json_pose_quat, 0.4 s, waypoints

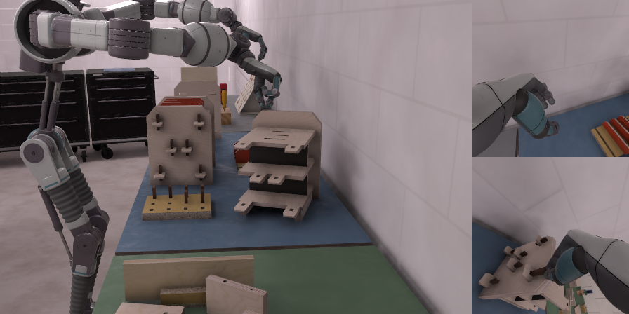R 768 -414 304, -10 -50 -86, 89 -44 15, 0, tips 21 47 154, 25 64 155, 9 54 91. L 810 357 416, 0 -47 -88, -100 2 -1, 42, tips 21 -27 153, 34 -89 154, 9 -89 154. Base. Camera 548 -2011 565, 7 96 -26, 100 -8 -1
{"right": {"position": [0.768, -0.414, 0.304], "rotation": [0.198, 0.828, 0.493, -0.180], "gripper": 0.000, "thumb": [0.021, 0.047, 0.154], "index": [0.025, 0.064, 0.155], "middle": [0.009, 0.054, 0.091]}, "left": {"position": [0.810, 0.357, 0.416], "rotation": [0.172, 0.677, -0.694, 0.173], "gripper": 0.042, "thumb": [0.021, -0.027, 0.153], "index": [0.034, -0.089, 0.154], "middle": [0.009, -0.089, 0.154]}, "base": [0.000, 0.000, 0.000]}

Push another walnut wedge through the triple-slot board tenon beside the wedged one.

{"right": {"position": [0.767, -0.418, 0.288], "rotation": [0.194, 0.827, 0.494, -0.187], "thumb": [0.023, 0.068, 0.147], "index": [0.028, 0.047, 0.148], "middle": [0.009, 0.054, 0.087]}, "left": {"position": [0.812, 0.356, 0.416], "rotation": [0.172, 0.677, -0.695, 0.172], "middle": [0.010, -0.089, 0.155]}, "base": [0.000, 0.000, -0.001]}
